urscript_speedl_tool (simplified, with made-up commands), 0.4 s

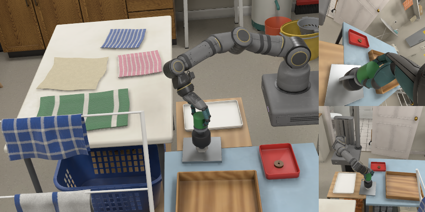R 48 1062 1338, 0 100 0, 68 0 -73, 43, tips 14 13 105, 18 68 105, 3 68 105. Base. Camera 1221, -6 59 80, 100 10 0

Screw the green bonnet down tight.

speedl(in_tool([0.000, -0.002, 0.001, 0.00, 0.00, 1.87]), a=5)
rq_move(163)
set_thumb([-0.009, -0.063, 0.046])
set_index([0.001, 0.049, 0.025])
set_middle([-0.001, 0.026, 0.011])
set_base([0.000, 0.000, 0.000])
